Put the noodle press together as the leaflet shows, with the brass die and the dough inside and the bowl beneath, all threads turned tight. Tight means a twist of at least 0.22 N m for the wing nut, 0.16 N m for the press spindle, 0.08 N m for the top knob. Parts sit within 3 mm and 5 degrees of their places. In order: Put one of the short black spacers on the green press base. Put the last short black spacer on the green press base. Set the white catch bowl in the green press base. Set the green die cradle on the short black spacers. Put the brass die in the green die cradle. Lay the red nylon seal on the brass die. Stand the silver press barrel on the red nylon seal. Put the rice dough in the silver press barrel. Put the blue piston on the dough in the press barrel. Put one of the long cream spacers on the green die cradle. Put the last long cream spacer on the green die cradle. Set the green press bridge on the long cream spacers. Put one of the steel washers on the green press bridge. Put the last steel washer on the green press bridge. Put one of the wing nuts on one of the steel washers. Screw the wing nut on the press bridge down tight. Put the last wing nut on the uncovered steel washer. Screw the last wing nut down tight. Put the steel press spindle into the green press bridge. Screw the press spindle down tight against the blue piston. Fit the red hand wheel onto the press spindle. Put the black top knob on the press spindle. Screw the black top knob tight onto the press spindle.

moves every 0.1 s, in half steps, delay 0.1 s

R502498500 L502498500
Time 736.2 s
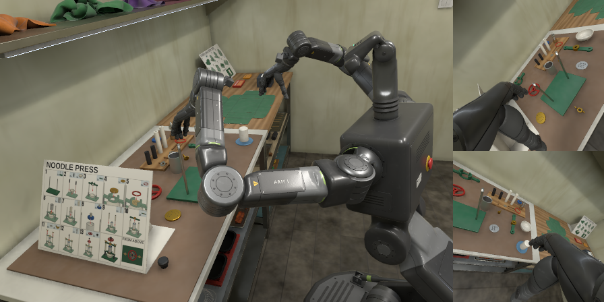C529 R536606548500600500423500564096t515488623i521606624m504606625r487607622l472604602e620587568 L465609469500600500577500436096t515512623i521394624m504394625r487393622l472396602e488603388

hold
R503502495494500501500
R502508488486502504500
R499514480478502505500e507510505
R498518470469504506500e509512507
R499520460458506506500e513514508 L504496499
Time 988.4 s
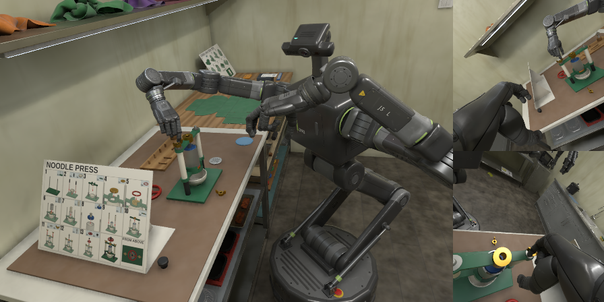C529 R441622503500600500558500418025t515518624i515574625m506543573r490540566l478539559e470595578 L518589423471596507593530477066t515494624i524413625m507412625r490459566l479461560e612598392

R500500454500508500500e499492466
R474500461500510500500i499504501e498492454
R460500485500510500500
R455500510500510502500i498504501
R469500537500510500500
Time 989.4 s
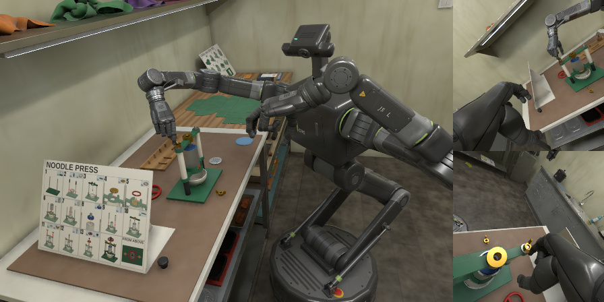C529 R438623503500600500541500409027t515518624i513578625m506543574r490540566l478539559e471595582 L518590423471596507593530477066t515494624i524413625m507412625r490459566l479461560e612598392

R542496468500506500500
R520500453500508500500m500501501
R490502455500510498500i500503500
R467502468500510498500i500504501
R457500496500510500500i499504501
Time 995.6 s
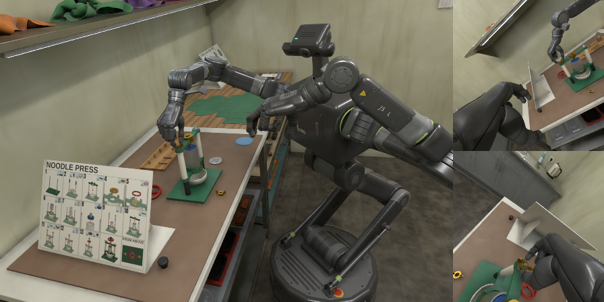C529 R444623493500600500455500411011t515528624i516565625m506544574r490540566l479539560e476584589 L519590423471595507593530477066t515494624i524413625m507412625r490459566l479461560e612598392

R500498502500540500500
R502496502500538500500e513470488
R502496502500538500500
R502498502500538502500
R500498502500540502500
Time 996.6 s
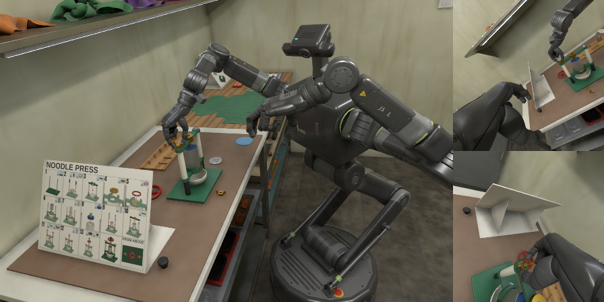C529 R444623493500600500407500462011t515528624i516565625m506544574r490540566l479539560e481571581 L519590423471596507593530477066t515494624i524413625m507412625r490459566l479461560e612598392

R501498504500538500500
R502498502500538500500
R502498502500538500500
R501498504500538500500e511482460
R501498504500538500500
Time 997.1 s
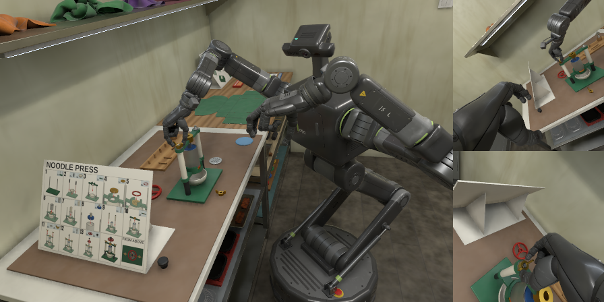C529 R444623493500600500400500496011t515528624i516565625m506544574r490540566l479539560e483567572 L519590423471595507593530477066t515494624i524413625m507412625r490459566l479461560e612598392

R502498502500538500500
R500500502502540500500
R500498502502540500500i499500500
R500498502500538500500
R503498504500538500500
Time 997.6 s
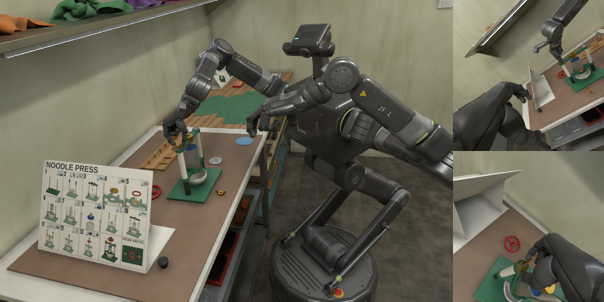C529 R444623493500600500405500531012t514527624i515566625m506544574r490540566l479539560e485565562 L519590423471595507593530477066t515494624i524413625m507412625r490459566l479461560e612598392

R503498504500530500500t502500500
hold
hold
Rt503500501
hold
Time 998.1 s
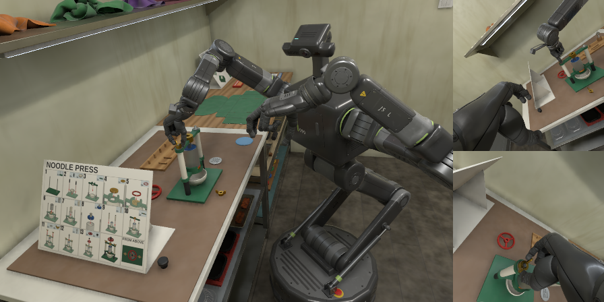C529 R444623493500600500413500549013t514527624i515566625m506544574r490540566l479539560e486565557 L519590423471595507593530477066t515494624i524413625m507412625r490459566l479461560e612598392

R500498502
Rt502501500
Rt502498500i500502500
R500498502500492500500t501493500i500508501
R500498502500482500500t501492499i500509500e502494514
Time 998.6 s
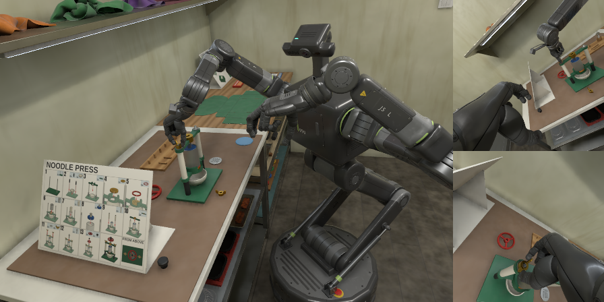C529 R444623493500600500412500548014t515526625i515567625m506544574r490540566l479539560e486565557 L519590423471595507593530477066t515494624i524413625m507412625r490459566l479461560e612598392

R501498504500480500500t501493499i500505500
R501496504500484502500t499498500
Rt499501500i500499500
hold
Ri500499500
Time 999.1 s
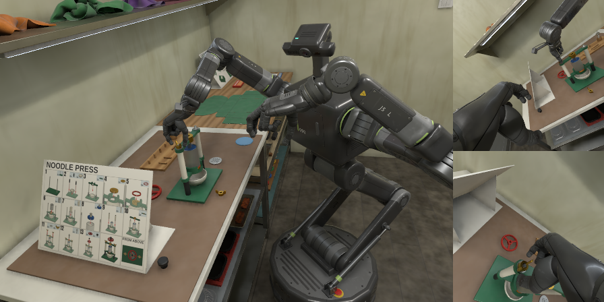C529 R444623493500600500407499537023t515520624i515573626m506544574r490540566l479539560e486564560 L519590423471595507593530477066t515494624i524413625m507412625r490459566l479461560e612598392

hold
hold
R501498504500472498500t500504500i500494500
R501498504500448498500
R501498504498458500500t500504500i500494500
R501498504t500504500i500496500
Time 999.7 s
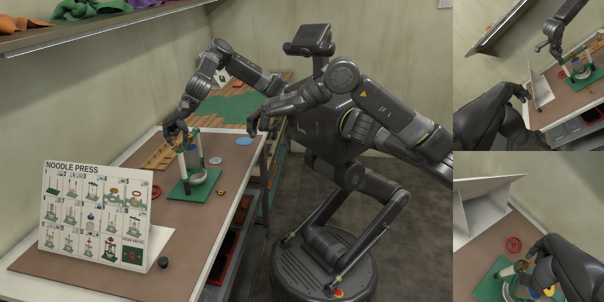C529 R444623493500600501401500515017t516524624i515568626m506544574r490540566l479539560e485565565 L519590423471595507593530477066t515494624i524413625m507412625r490459566l479461560e612598392

Ri500497500
Rt500504500
Ri500495499m500500499r500500499l500500499
Rt500501500i500499500m499500500r500500499l501500500
Rt500501500r501500500
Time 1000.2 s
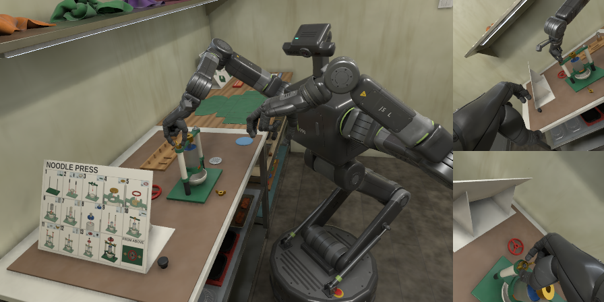C529 R444623493500600500401500513010t516528624i515563625m506544574r490540566l479539559e484566568 L519590422471595507593530477066t515494624i524413625m507412625r490459566l479461560e612598392

Rt499501500m500500501r500500501l500500501
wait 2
R500498502500504500500
R500498502500530500500e510492466
R501500504500556500500
R502498502500562500500
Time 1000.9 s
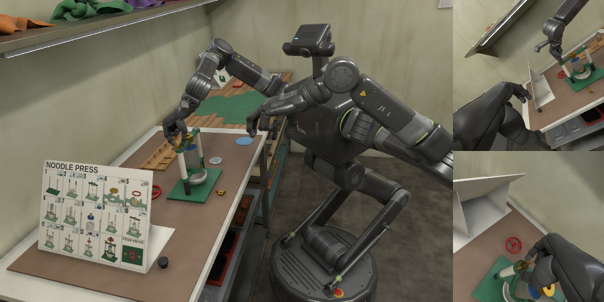C529 R444623493500600500404500526010t515529624i515564626m506544575r490540567l478539560e485565565 L519590423471596507593530477066t515494624i524413625m507412625r490459566l479461560e612598392

R502498502500552500500
R501498504500544500500
R501498504500540500500t502500500
R501498504500538500500e506504459
R500498502502538500500
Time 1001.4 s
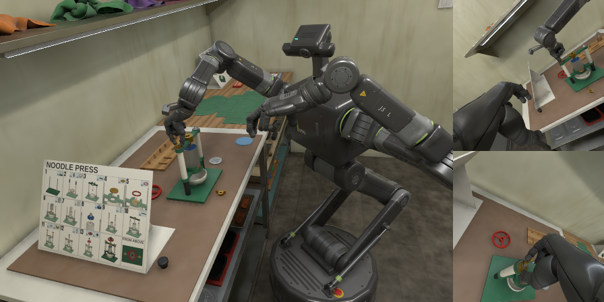C529 R444623493500600500424500565010t514529624i516564626m506544575r490540567l478539560e486566553 L519590423471595507593530477066t515494624i524413625m507412625r490459566l479461560e612598392

R500498502500538500500t503501500
R501500504500536500500t503502500
R501498504500522500500i499500499
hold
R500498502500502500500t503502500
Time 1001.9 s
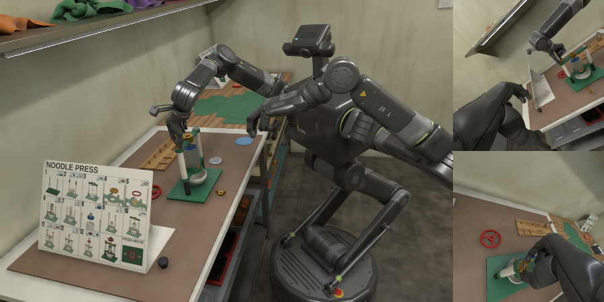C529 R444623493500600500444500583010t514529625i515564625m506544575r490540567l478539560e487568545 L519590423471595507593530477066t515494624i524413625m507412625r490459566l479461560e612598392

hold
hold
hold
R501498504500490500500t503495499i499507500
R501498504500482500500t503491499i500509500
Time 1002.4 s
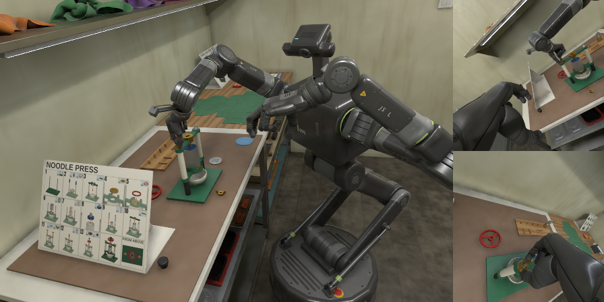C529 R444623493500600500444500583010t515529625i515564625m506544575r490540567l478539560e487568545 L519590423471595507593530477066t515494624i524413625m507412625r490459566l479461560e612598392

R501498504500480500500t503489499
R500496502500484500500t500493500
R502496502500490500500t498498501
Rt498501501
Rt498502500
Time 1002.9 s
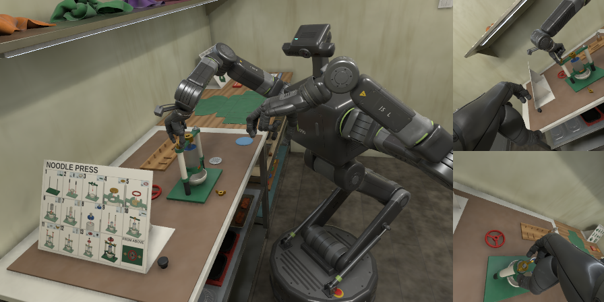C529 R444623493500600501433500574025t516519624i515573625m506544575r490540567l478539560e487567548 L519590423471595507593530477066t515494624i524413625m507412625r490459566l479461560e612598392

hold
hold
R501478504t500504500i500497500
R501462504e512486496
R500468502t500504500i500497500
Rt500504500i500497500
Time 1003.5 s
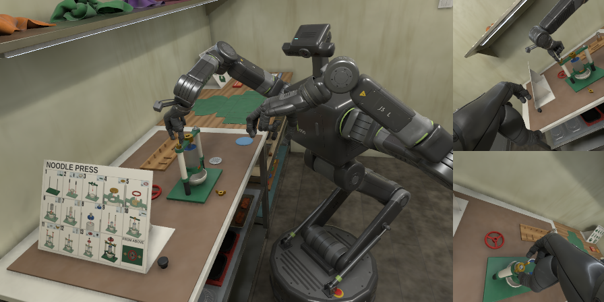C529 R444618493500600500433500574018t515524624i515571625m506544575r490540567l478539560e488565548 L519589423471595507593530477066t515494624i524413625m507412625r490459566l479461560e612598392

R501500504i500497500
Ri500497500
Ri500499500m500500499r500500499l501500499
Rt500503499i500497499m500500497r500500497l501500498
R503496504498494500500t500502500i500497500m499500500r500500499l501500500
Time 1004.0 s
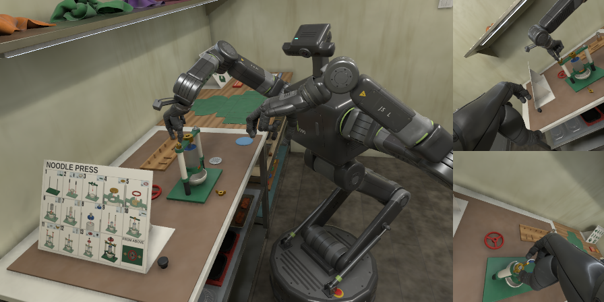C529 R444618493500600501433500574014t515527624i516568625m506544574r490540566l479539560e488565548 L519590423471596507593530477066t515494624i524413625m507412625r490459566l479461560e612598392

R500498502498460500500t500502500i500499500m500500501l500499500
R500498502500422500500t500502500i500499500m500500499r500500499l500500499e494486572
R501498504500400500500t499500500i499499500m500500501r500500501l500500501
R503498506498396500500t500502500i500498500m500500499r500501500l500501500
R503498504498396500500t500499501i500501501m500500501r500500501l500500501e480520602
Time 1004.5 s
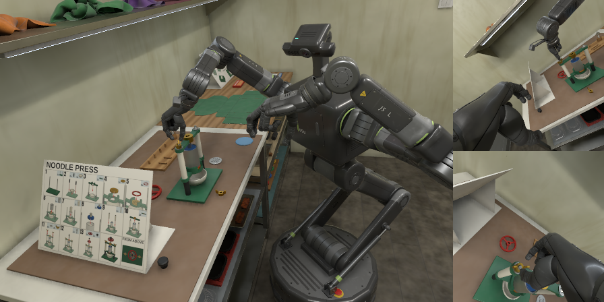C529 R444618493500600501404500528010t515530624i515565625m506543573r490540565l479539559e487563561 L519590423471595507593530477066t515494624i524413625m507412625r490459566l479461560e612598392

R500498502498396500500t500501500i500499500
R500498500500396500500t500504499i500497499m500500499r500500498l500500499
R500500502500396498500t500499500i500499500m500500501r500500501l501500500e476556574
R500498502498398498500r500500501
R499498504498402498500l500500501
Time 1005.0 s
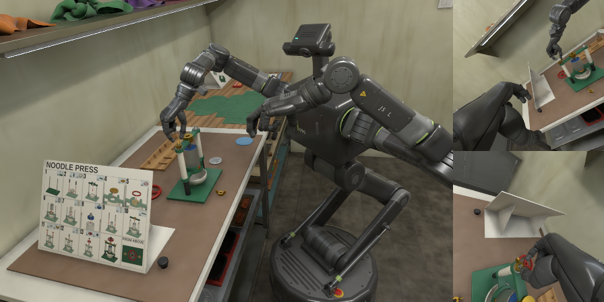C529 R444618493500600501421501439008t515531624i516564625m506543573r490540566l479539559e481572583 L519590423471595507593530477066t515494624i524413625m507412625r490459566l479461560e612598392

R499498504498402498500t500499500e474558516
R500498502498402498500
R500498502498398500500
R500500502498398500500
R502500502500396500500e476534429
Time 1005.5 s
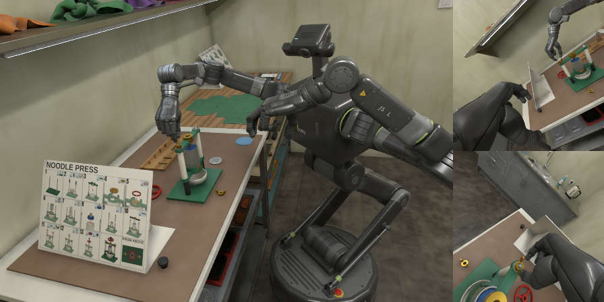C529 R444618493500600500497500400010t515529624i516565625m506543574r490540566l478539560e474587586 L519590423471595507593530477066t515494624i524413625m507412625r490459566l479461560e612598392

R502498500500394500500
R502498500500394500500e490510384
R502500502500398500500
R504504501500428500500
R504514501502468500500
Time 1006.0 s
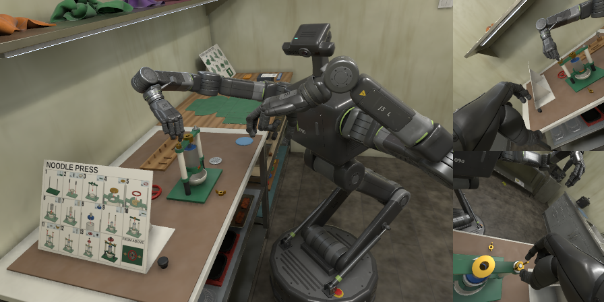C529 R444618493500600499577499436010t515529624i516565625m506543574r490540566l478539560e471593563 L519589423471595507593530477066t515494624i524413625m507412625r490459566l479461560e612598392

R503518504
R501518506
R501514504
R502512502
hold
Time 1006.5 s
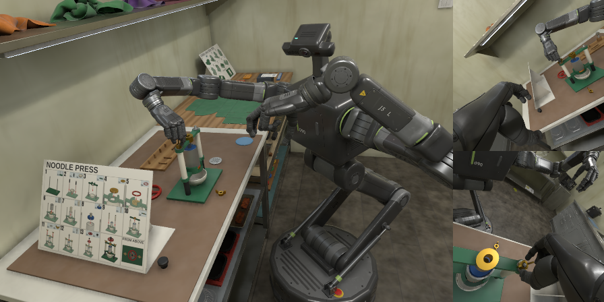C529 R444622493500600500581500441010t515529624i516565625m506543574r490540566l478539560e471595559 L519589423471595507593530477066t515494624i524413625m507412625r490459566l479461560e612598392

hold
hold
R500498502500502500500t500499500i499501500
R500498502500524500500e500494532
R500498502500554500500
R501498506500562500500
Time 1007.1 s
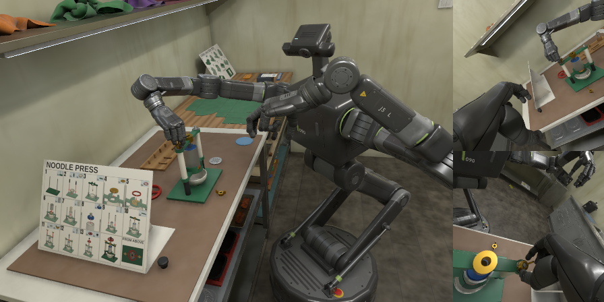C529 R444623492500600501574500432011t515528624i515566625m506543574r490540566l478539560e470595561 L519590422471596507593530478066t515494624i524413625m507412625r490459566l479461560e612598392

R503496506498554500500
R503498504498546500500
R500498502498540500500
R500498500500538500500i500499500e507486533
R500498502500538500500
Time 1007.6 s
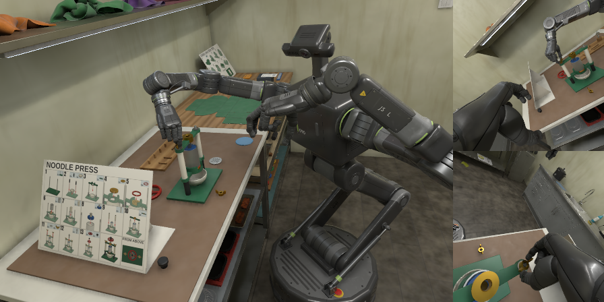C529 R444623493500600500537500407012t514528624i515566625m506543574r490540566l478539560e470595577 L519590423471595507593530477066t515494624i524413625m507412625r490459566l479461560e612599392

R500498502498540500500
R500498502498540500500t501501500
R500498502500538500500
R500498502500538500500
R500498502500538500500t502501500
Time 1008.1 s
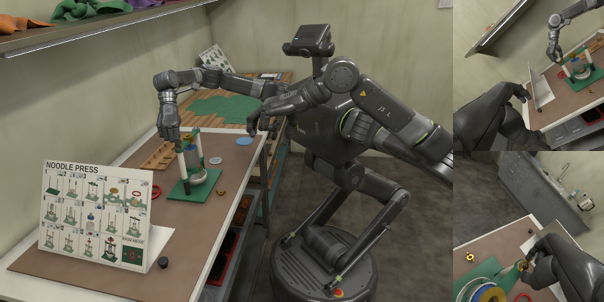C529 R444623492501600500503500400012t514527624i515566626m506543574r490540566l478539560e472592584 L519590423471595507593530477066t515494624i524413625m507412625r490459566l479461560e612598392

R500498502500538502500
R501498504500540502500e514472516
R501498504500540500500
R500498502500538500500
R500498502500538500500t501501500
